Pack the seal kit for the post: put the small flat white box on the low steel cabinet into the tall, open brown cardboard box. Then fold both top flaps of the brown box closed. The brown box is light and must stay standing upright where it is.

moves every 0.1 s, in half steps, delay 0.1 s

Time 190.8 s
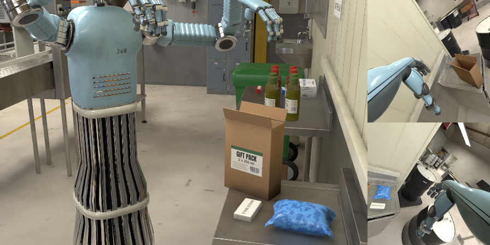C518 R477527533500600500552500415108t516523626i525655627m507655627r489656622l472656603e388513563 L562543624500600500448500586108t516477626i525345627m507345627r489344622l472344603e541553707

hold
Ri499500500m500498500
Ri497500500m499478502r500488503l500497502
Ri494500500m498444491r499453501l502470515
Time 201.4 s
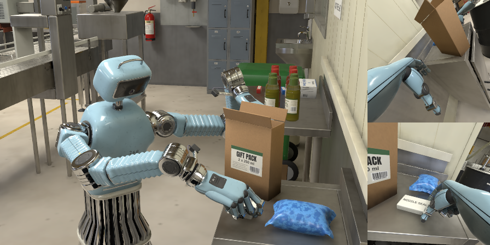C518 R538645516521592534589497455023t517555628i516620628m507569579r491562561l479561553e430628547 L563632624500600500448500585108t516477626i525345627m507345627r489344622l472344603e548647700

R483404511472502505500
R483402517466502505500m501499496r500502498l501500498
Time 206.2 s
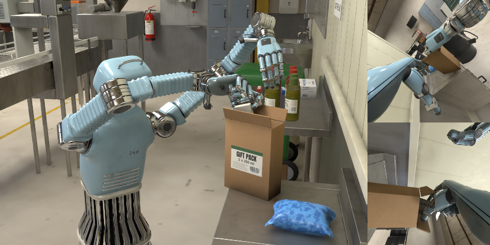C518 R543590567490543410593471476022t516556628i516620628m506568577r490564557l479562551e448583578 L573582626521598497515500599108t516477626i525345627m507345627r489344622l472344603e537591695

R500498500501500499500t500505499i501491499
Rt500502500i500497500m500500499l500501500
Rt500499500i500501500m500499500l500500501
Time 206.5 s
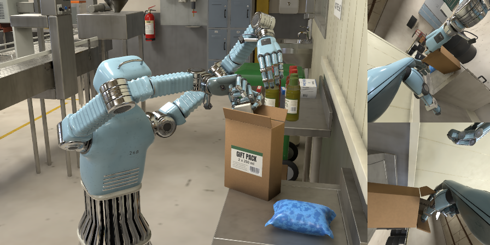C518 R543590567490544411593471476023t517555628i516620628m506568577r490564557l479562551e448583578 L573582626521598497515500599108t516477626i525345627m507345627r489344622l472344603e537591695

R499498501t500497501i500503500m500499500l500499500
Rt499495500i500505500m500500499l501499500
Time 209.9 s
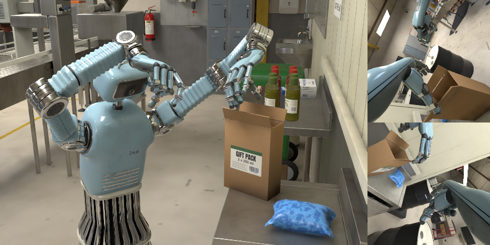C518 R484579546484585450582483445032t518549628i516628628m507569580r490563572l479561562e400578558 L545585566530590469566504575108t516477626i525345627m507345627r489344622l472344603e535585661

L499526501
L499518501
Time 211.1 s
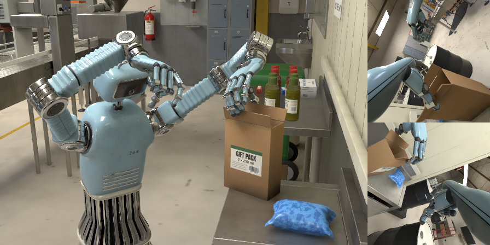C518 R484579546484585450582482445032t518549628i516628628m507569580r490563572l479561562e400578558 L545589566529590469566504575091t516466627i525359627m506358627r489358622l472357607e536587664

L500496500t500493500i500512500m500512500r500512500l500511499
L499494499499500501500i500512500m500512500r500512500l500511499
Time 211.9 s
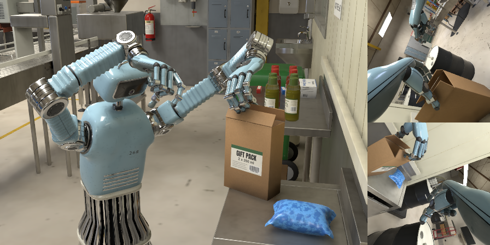C518 R484579546484585450582482445032t518549628i516628628m507569580r490563572l479561562e400578558 L544589565527590467566508575062t516468629i525390627m506390627r489390622l472387606e537587664

L500502503497500503500t500487499i499502499m500499499l500501500
L500502503494500503500t500489500r500501500l500501500
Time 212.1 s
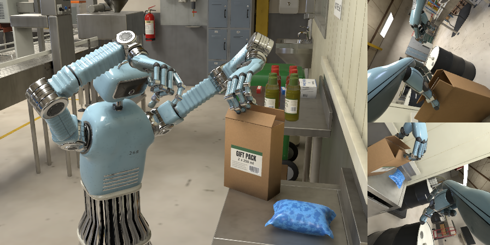C518 R484579546484585450582482445032t518549628i516628628m507569580r490563572l479561562e400578558 L544589565526590466566509575060t516463628i525387627m506386627r489390622l472387606e537588665

L499502501494500503500t500495501
L500502503496500504500t500497500i500504500m500504500r500502500l500501500
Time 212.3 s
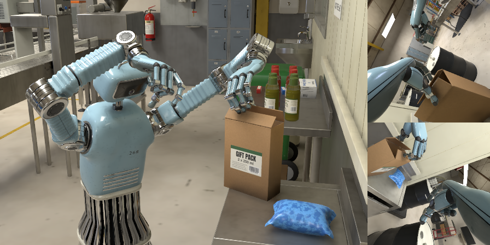C518 R484579546484585450582482445032t518549628i516628628m507569580r490563572l479561562e400578558 L544589565525590464566511574050t516456628i524390627m506388626r489390622l472388606e538589667

L501504501496500504500t500499500i501502501
L500506500497500503500
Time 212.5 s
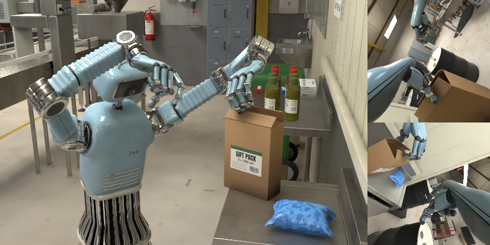C518 R484579546484585450582482445032t518549628i516628628m507569580r490563572l479561562e400578558 L544589566524590463565514574047t516455628i524392627m506390626r489391622l472388606e539590668

L500508500t500499500i500502500m500503500r500506500l500506500
L499510501t500498500
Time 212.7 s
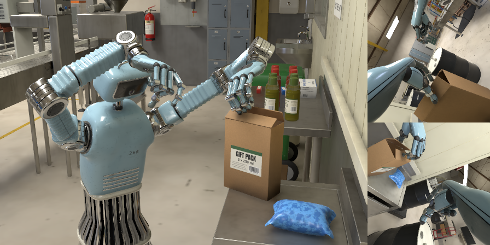C518 R484579546484585450582482445032t518549628i516628628m507569580r490563572l479561562e400578558 L544590565523590462565515574046t516454628i525392627m506391626r489392622l472389606e539590668

L499510501i500502500r500505500l500505500
L500510500t500498500i500502500m500502500r500503500l500503500
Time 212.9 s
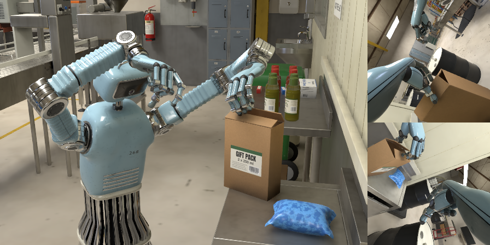C518 R484579546484585450582482445032t518549628i516628628m507569580r490563572l479561562e400578558 L544591566523590462565515574043t516453628i524394627m506393626r489397622l472394606e540590669

L500510500t500498500i500501500m500501500r500495500l500495500
L500510500t501497500i500501500
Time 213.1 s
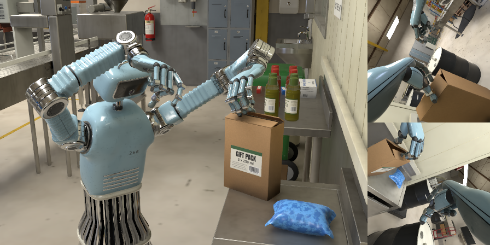C518 R484579546484585450582482445032t518549628i516628628m507569580r490563572l479561562e400578558 L544592566523590462565515574041t515452628i525395627m506394626r489398623l472395606e540591669

Lt501497500
L500508497507500496500t501497500
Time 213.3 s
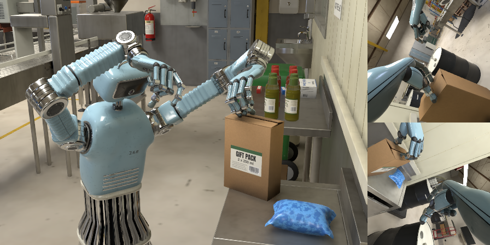C518 R484579547484585450582482445032t518549628i516628628m507569580r490563572l479561562e400578558 L544592566523590462565515574039t515451628i525395627m506394626r489393622l472390606e540591670

L499506496511500492500t501496500i500501499
Lt501496500i500502499m500501500
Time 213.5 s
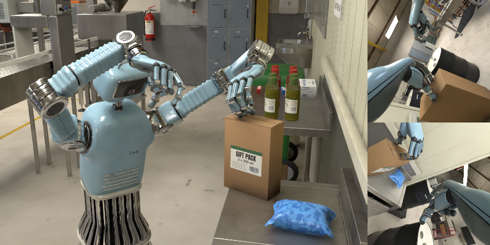C518 R484579547484585450582482445032t518549628i516628628m507569580r490563572l479561562e400578558 L544593566525590465566511575038t515449628i525396627m506394626r489392622l472389606e539589667

Lt501495500
Lt501495500
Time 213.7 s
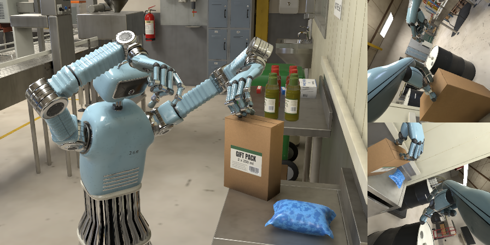C518 R484579546484585450582482445032t518549628i516628628m507569580r490563572l479561562e400578558 L544593565527590466566508575035t515447628i525397626m506395626r489392622l472389606e538589667

L500504500501500499500t501495500i500502500
Lt501496500
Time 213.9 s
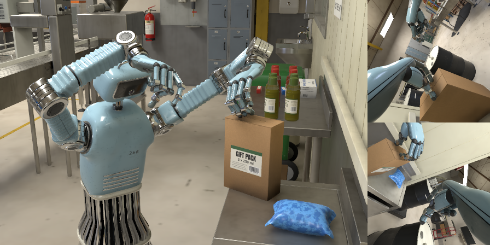C518 R484579546484585450582482445032t518549628i516628628m507569580r490563572l479561562e400578558 L544593566527590466566508575032t516445628i525397626m506395626r489392622l472389606e538589667

L499502499500500500500t500497500
L497496497497500503500t500497500
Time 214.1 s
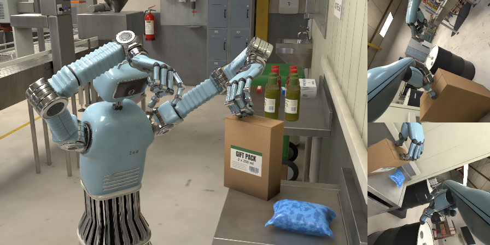C518 R484579546484585450582482445032t518549628i516628628m507569580r490563572l479561562e400578558 L544593565527590467566508575029t516442628i525397626m506395626r489392622l472389606e538589667

L494490494496500504500
L494494494t500498500
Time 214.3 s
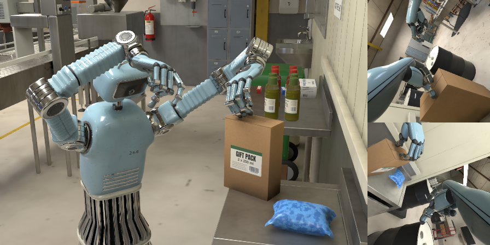C518 R484579546484585450582483445032t518549628i516628628m507569580r490563572l479561562e400578558 L544592565526590466566510575027t516441628i525398626m506395626r489392622l472389606e538589667

L496504496
L499508499t500498500i500494502m500497501
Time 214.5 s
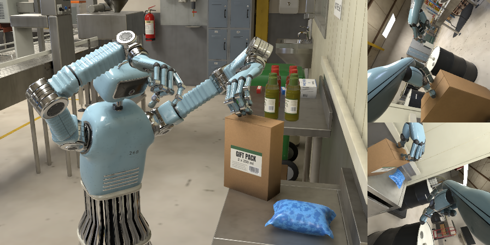C518 R484579546484585450582482445032t518549628i516628628m507569580r490563572l479561562e400578558 L543592564525590465566511575026t516440628i525398626m506395626r489392622l472389606e538589667

L500506500t500491500
L499504501506500494500
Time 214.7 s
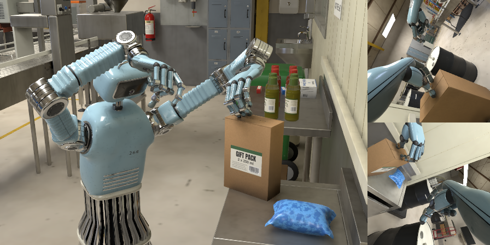C518 R484579546484585450582482445032t518549628i516628628m507569580r490563572l479561562e400578558 L543593564525590465566511575027t516439628i525396627m506394627r489392622l472389606e539589667

L499504499510500490500t500493501
L499504496507500493500t500496500i501500500m500501500
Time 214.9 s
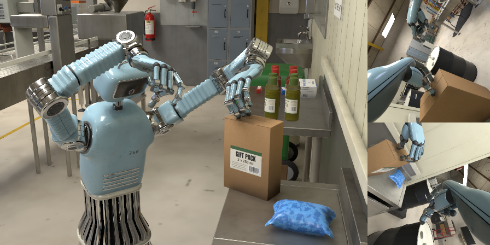C518 R484579547485585450582482445032t518549628i516628628m507569580r490563572l479561562e400578558 L543592564527590467566507575022t516431628i524394627m506393627r489392622l472389606e538588666

Lt500499499i501499501m500501500
L500506500t500500498m501500500
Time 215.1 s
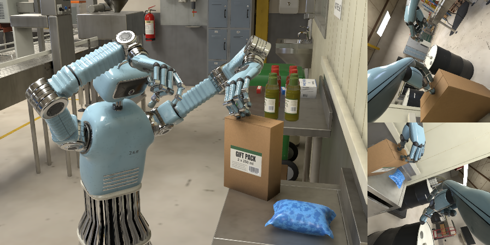C518 R484579546484585450582482445032t518549628i516628628m507569580r490563572l479561562e400578558 L543592564529590469566505575019t516429628i525394627m506393627r489392622l472389606e537588665

Lt500504499i500498501m500499500
Lt500501499i500497501
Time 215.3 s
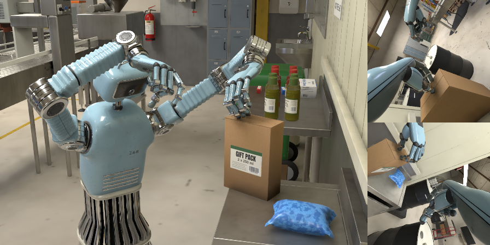C518 R484579546484585450582482445032t518549628i516628628m507569580r490563572l479561562e400578558 L543592564529590468566505575018t516429627i525395627m507393627r489392622l472389606e537588665

L500500500500500500500
Li501497501
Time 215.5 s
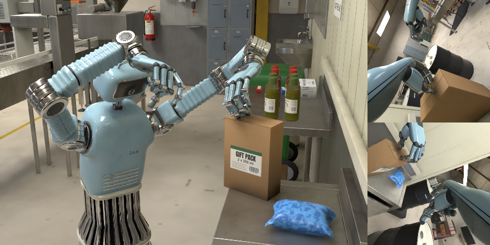C518 R484579546484585450582482445032t518549628i516628628m507569580r490563572l479561562e400578558 L543592564529590468566505575021t516431627i524394627m506392627r489392622l472389606e537588665

Lt500499500
hold
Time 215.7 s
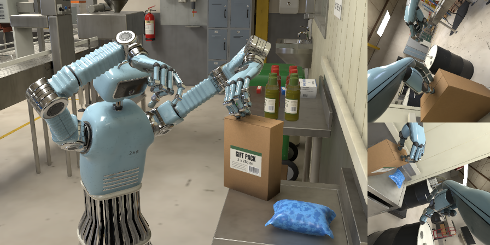C518 R484579546484585450582482445032t518549628i516628628m507569580r490563572l479561562e400578558 L543592564529590468566505575021t516430626i525392627m506392627r489392622l472389606e537588665

hold
L507502510493500507500
L514504517487500513500
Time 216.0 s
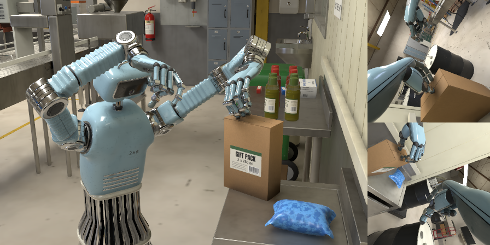C518 R484579546484585450582482445032t518549628i516628628m507569580r490563572l479561562e400578558 L543592564528590468566506575020t516429626i525392627m506392627r489392622l472389606e538589667

L511504514490500510500
L504506504497502503500t500502501
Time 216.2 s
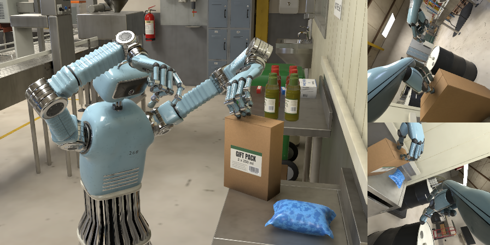C518 R484579547484585450582482445032t518549628i516628628m507569580r490563572l479561562e400578558 L544592566524590463565514575020t516429626i525391628m506392627r489392622l472389606e540591670

L499508499506502494500
L500508497511500492500t501503501i499501500
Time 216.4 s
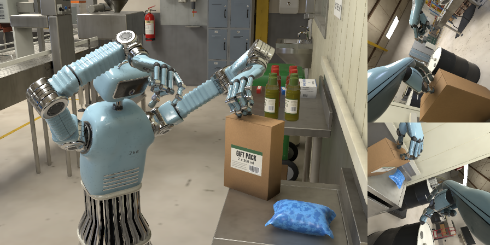C518 R484579547485585450582482445032t518549628i516628628m507569580r490563572l479561562e400578558 L544592566524590462566514574020t515428626i525391628m506392627r489392622l472389606e539590669

Lt501503500
L503506500506500497500
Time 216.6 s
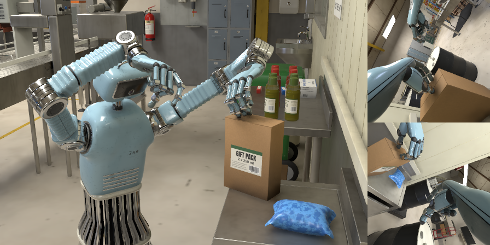C518 R484579546484585450582482445032t518549628i516628628m507569580r490563572l479561562e400578558 L544592566526590466566509574022t516430627i525391627m506392627r489392622l472389606e539589667

Lt501502500
R500500500 L503508500t500499500i500502501
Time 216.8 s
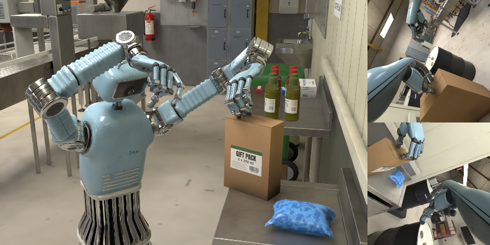C518 R484579546484585450582482445032t518549628i516628628m507569580r490563572l479561562e400578558 L544592566527590467566508574023t516431627i524391627m506392627r489392622l472389606e538589667

Li500503501
Lt500498500
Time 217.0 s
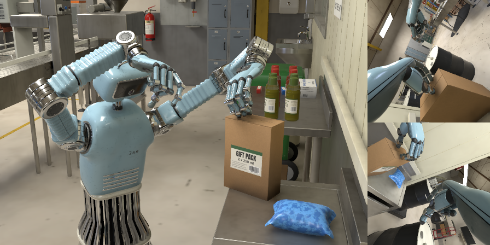C518 R484579546485585450582482445032t518549628i516628628m507569580r490563572l479561562e399578558 L544592566527590466566508574023t516431627i524391627m506392627r489392622l472389606e538589667

L504504501t500499501i501498500m500496500r500495500l500495500
L501482510t499516502i501485501m500484500r500486501l500483500
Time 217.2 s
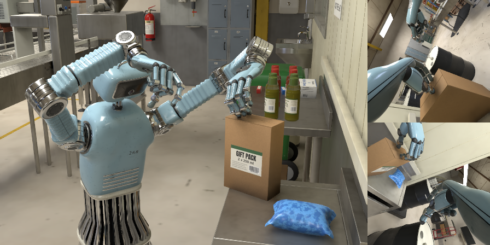C518 R484579546485585450582482445032t518549628i516628628m507569580r490563572l479561562e399578558 L544592566527590466566508574021t516430627i524392628m506392627r489392622l472389606e538589667

L495458521t500524501i501469499m500475500r500477500l500474500
L482442545i500476499m500478500r500480500
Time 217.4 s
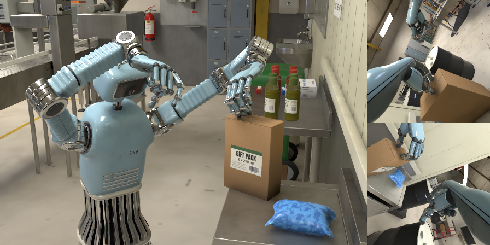C518 R484579546484585450582483445032t518549628i516628628m507569580r490563572l479561562e400578558 L544590567527591467566507575039t516438628i525382629m506382628r489382623l472378607e537587667

L475444569t500514499i499489498r500486499
R500500503 L475456586i499500500l501497500
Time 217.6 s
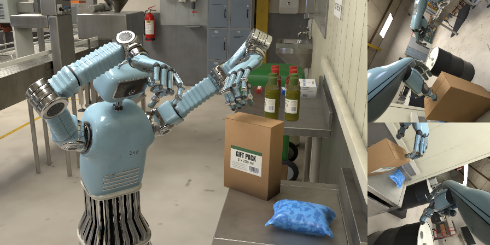C518 R484579546485585450582482445032t518549628i516628628m507569580r490563572l479561562e399578558 L542583573527590467566507575072t516454630i525364627m506367628r489368623l472363606e537586671

R501500501 L473468593
L471478596
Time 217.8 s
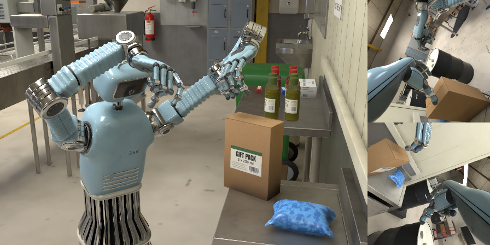C518 R484579546484585450582483445032t518549628i516628628m507569580r490563572l479561562e400578558 L539579583528590467566507575076t516457628i525365627m506365628r489365623l472362606e538587678

L471484593
L474490579
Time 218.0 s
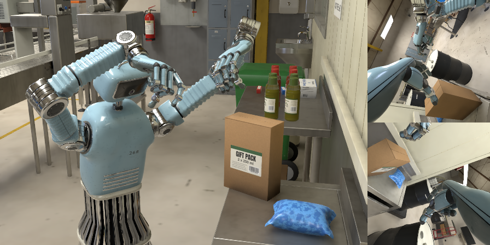C518 R484579546484585450582483445032t518549628i516628628m507569580r490563572l479561562e400578558 L536577594528590467566507575075t516457628i525365628m506365628r489364623l473361606e539590685

L479494562
L488498534501500501500
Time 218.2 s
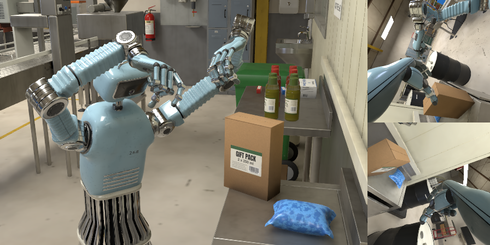C518 R484579546484585450582483445032t518549628i516628628m507569580r490563572l479561562e400578558 L534576602528590467566507575075t516457628i525365628m506365628r489364622l473361606e539592689

hold
L500500500
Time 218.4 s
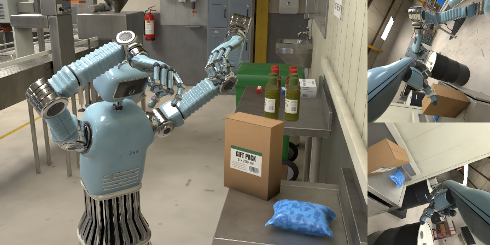C518 R484579546484585450582482445032t518549628i516628628m507569580r490563572l479561562e400578558 L533576604527590467566508575075t516457628i525365628m506365628r489364623l473361606e539593690

hold
hold
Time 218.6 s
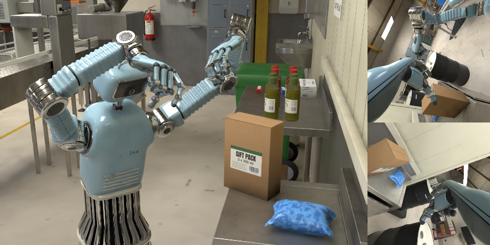C518 R484579546484585450582483445032t518549628i516628628m507569580r490563572l479561562e400578558 L533576604527590467566507575075t516457628i525365628m506365628r489364623l473361606e539593690

hold
hold
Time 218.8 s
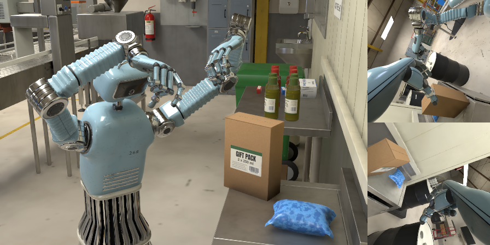C518 R484579546484585450582482445032t518549628i516628628m507569580r490563572l479561562e400578558 L533576604527590467566507575075t516457628i525365628m506365628r489364623l473361606e539593690

hold
hold
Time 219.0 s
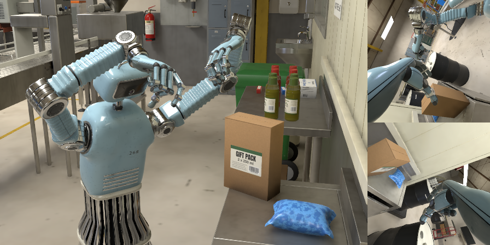C518 R484579546484585450582482445032t518549628i516628628m507569580r490563572l479561562e400578558 L533576604527591467566507575075t516457628i525365628m506365628r489364623l473361606e539593690

hold
hold
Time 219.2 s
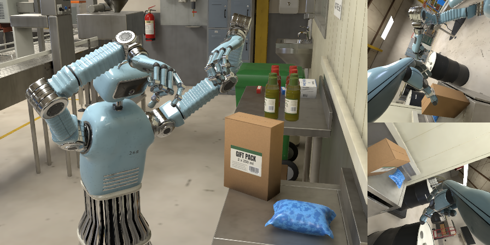C518 R484579546484585450582482445032t518549628i516628628m507569580r490563572l479561562e400578558 L533576604527591467566507575075t516457628i525365628m506365628r489364623l473361606e539593690

hold
hold
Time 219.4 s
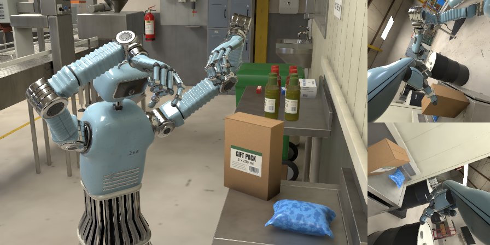C518 R484579546484585450582482445032t518549628i516628628m507569580r490563572l479561562e400578558 L533576604527591467566507575075t516457628i525365628m506365628r489364623l473361606e539593690

done
